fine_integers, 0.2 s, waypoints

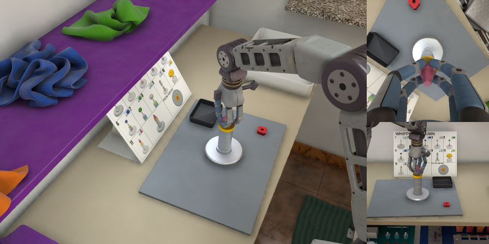R 690 -402 1019, 0 0 -100, -53 85 1, 4, tips 19 -11 145, 18 10 146, -18 10 145, -18 -11 145. Base. Camera 669 422 1821, 14 -69 -71, -98 -19 -1
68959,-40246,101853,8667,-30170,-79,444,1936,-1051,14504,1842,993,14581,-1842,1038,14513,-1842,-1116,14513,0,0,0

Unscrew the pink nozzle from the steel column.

68911,-40336,102005,8116,-30325,-78,1992,1834,-1963,14608,1842,1954,14583,-1842,1945,14616,-1842,-1972,14616,5,7,-1
